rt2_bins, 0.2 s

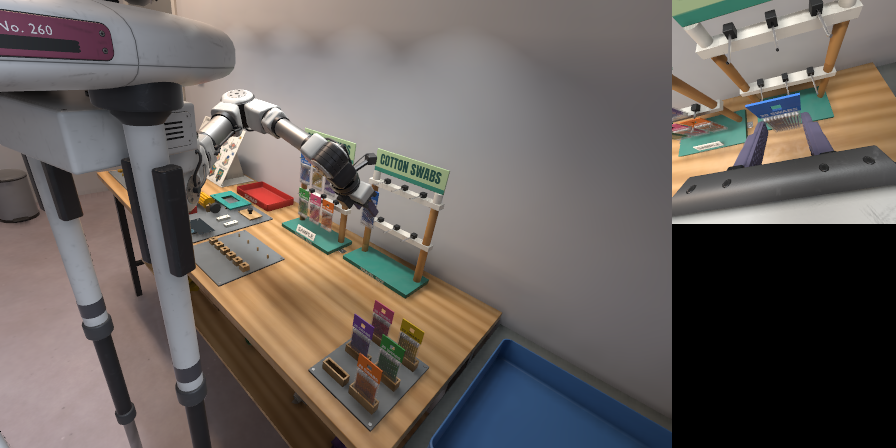R 627 -293 1042, 67 -22 -71, -31 -95 0, 47. Base. Camera -168 -572 1404, 81 37 -45, 46 -88 10

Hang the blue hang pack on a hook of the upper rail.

0 160 140 127 128 128 128 148 128 128 128
